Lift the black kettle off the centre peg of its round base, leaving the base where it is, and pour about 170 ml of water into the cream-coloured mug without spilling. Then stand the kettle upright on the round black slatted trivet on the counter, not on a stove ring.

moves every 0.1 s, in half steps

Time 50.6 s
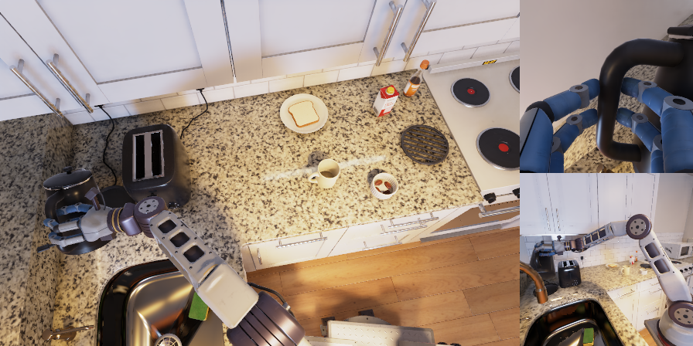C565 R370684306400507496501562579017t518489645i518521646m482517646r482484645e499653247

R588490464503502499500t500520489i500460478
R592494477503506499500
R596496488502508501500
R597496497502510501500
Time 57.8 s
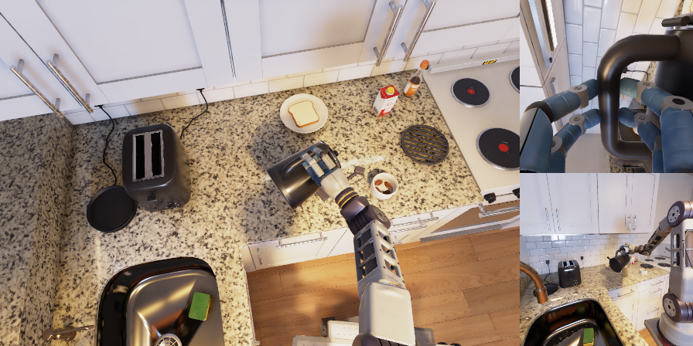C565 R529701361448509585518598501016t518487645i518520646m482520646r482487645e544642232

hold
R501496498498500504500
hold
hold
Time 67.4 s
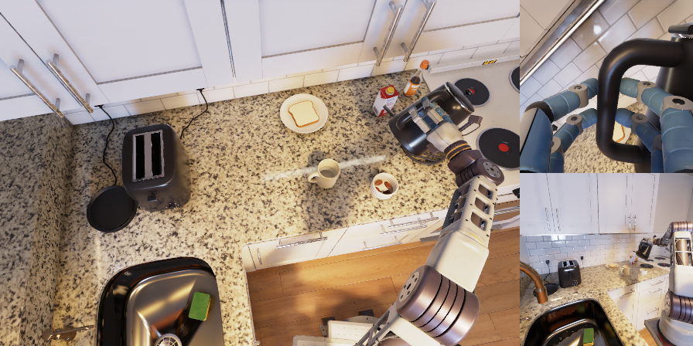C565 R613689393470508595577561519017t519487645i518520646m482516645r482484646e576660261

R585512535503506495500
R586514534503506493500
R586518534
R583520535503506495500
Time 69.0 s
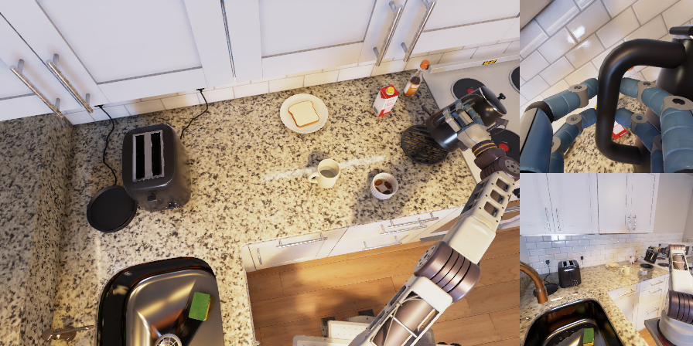C565 R651717409479507597584552514017t519487645i518520646m482516645r482483646e602695280

R477520493504500486500
R471518491504500482500
R466520488505500480500
R461522488506500478500
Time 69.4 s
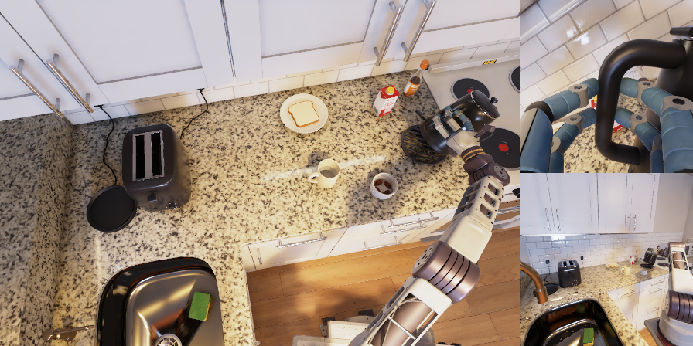C565 R645722407480507598588544515017t519487645i518520646m482515645r482483646e598690278

R457526489507498477500m500464478r500537479
R455532488507498475500
R455536488507500475500
R459538488506500474500
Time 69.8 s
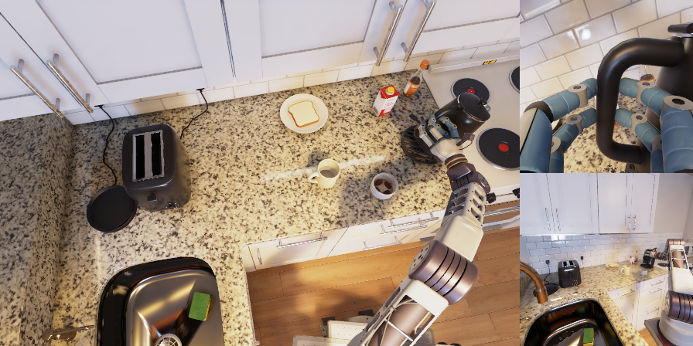C565 R636729405480505598594528517017t519487646i518519645m482516645r482483646e594685278

R461540488506500474500
R463544489507500475500
R467542491507500475500
R473538492507500477500
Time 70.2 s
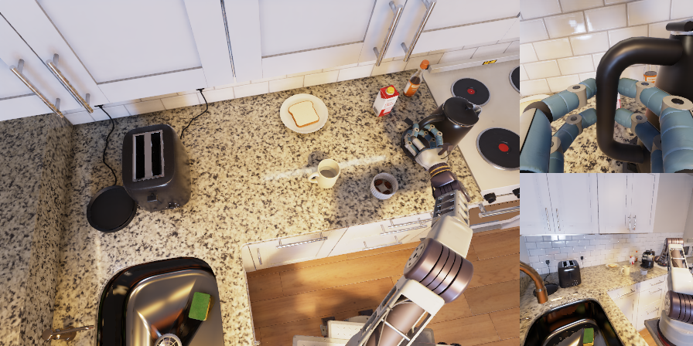C565 R627738403481504598598509518016t519486646i518518645m482516645r482483646e591683279

R480530495504500482500
R486524496502500486500
R493512497
hold
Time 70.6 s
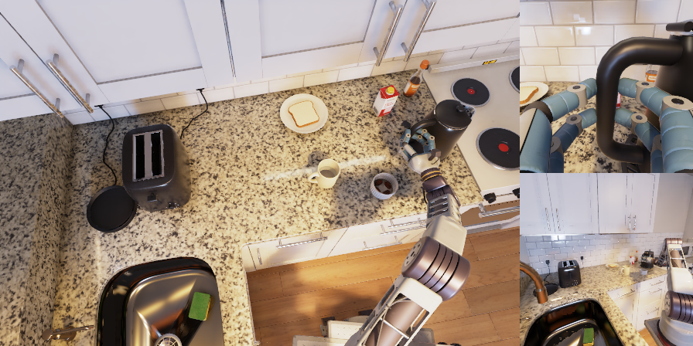C565 R624743402482503598598499518017t519486646i518518645m482516645r482483646e590684280

hold
hold
hold
R500498500502500496500
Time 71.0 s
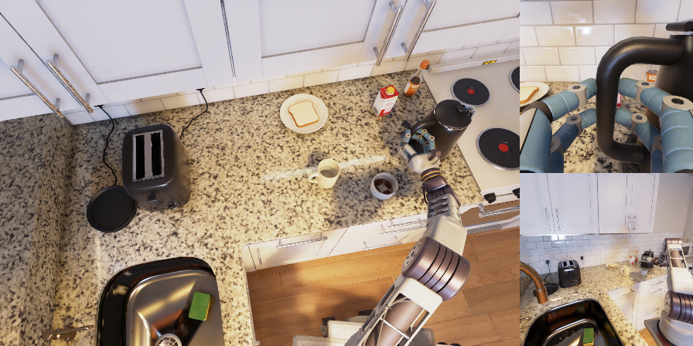C565 R624743402481503598598499519016t519486646i518518645m482516645r482483646e590684280

hold
hold
hold
R500498500502500496500t499523488i500463479m500464479r500537478
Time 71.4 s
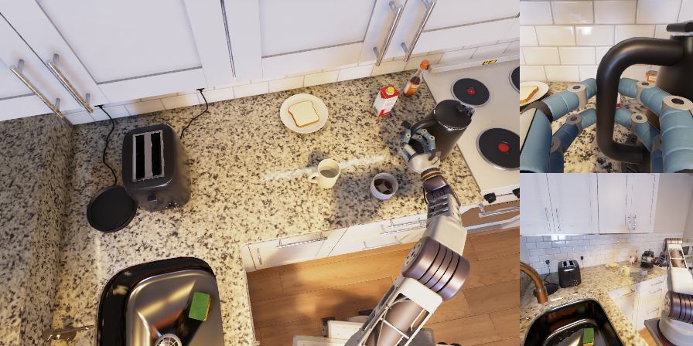C565 R624743402481503598598498519017t519486646i518518645m482516645r482483646e590684280

hold
hold
hold
R500500500499500502500t500517492i500472487m500474487r500528486
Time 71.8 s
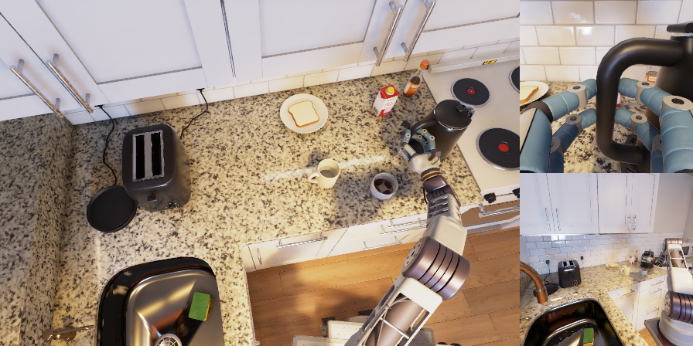C565 R624743402481503598598498519017t518486646i518519645m482515645r482483646e590684280

Rt500505498i500491497m500492497r500509497
Rt500499500i500500501m500499500r500500501
Ri500501500m500501500r500499500
hold
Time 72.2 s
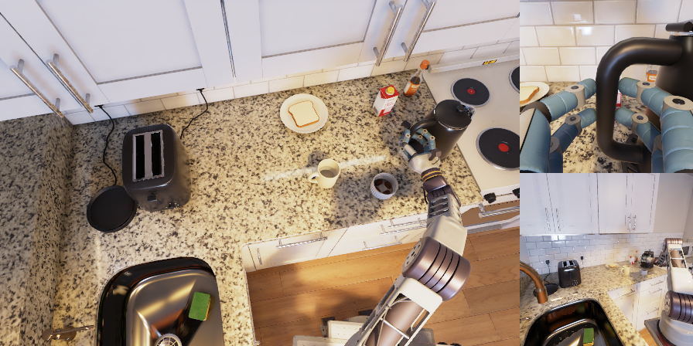C565 R624743402481503598598499519021t518484646i518520646m482517646r482481647e590684280

Rt500500499i500500499r500500499
Rt500497500i500503500m500502500r500498500
Rt500491500i500508500m500508500r500493500
Rt500487500i500512500m500514500r500489500
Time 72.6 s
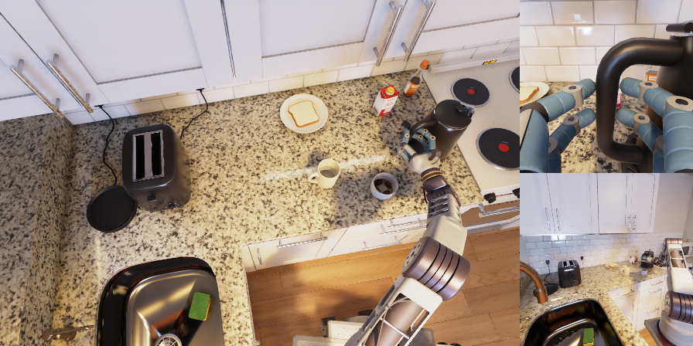C565 R624743402481503598598498519027t518480646i518523646m482520646r482479647e590684280

Ri500509501m500511501
Ri500504501m500506501r500495500
Ri500500501
Rt500500501i500498500
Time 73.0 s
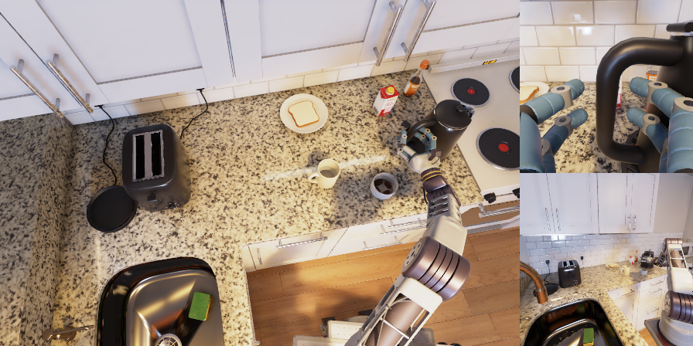C565 R624743402481503598598498519046t518470646i518532647m482531647r482470646e590684280

hold
hold
hold
R501500498
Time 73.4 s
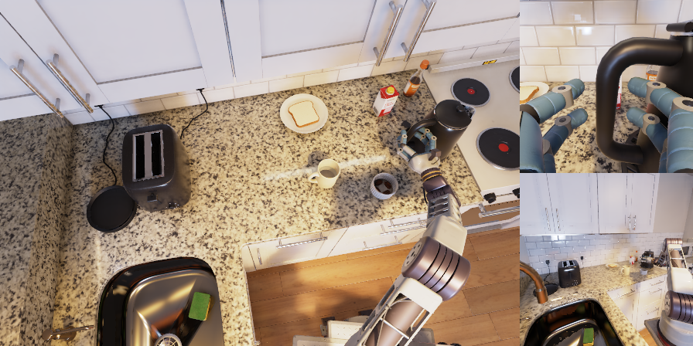C565 R624743402481503598598498519044t518470647i518530647m482531647r482470646e590684280

R502502490499500502500
R505502476
R509494453499500502500
R511486434
